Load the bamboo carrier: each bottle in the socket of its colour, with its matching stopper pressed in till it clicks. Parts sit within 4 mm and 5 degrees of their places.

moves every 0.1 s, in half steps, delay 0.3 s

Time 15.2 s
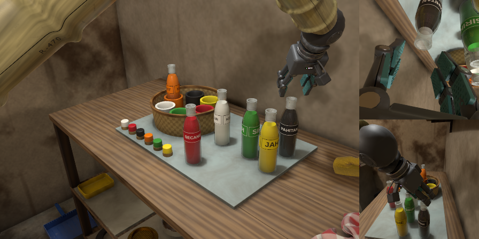C527 R574582456498582557400500497054e502480344

R500536513
R499522507
R497508504
R496500502
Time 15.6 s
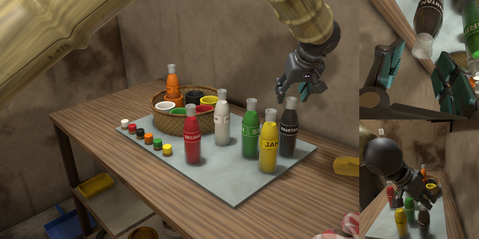C527 R574589459498582557400500497054e504483346

R498500501
R500500500500500500460
R500500500500500500460
R498498501500500500460
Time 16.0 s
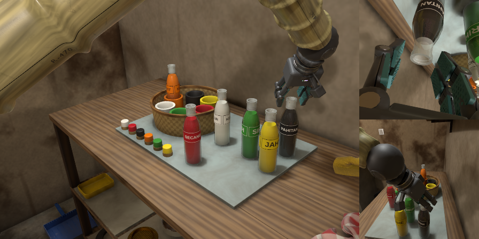C527 R574592459498582557400500497054e505485347

R498498501500500500462
hold
hold
hold
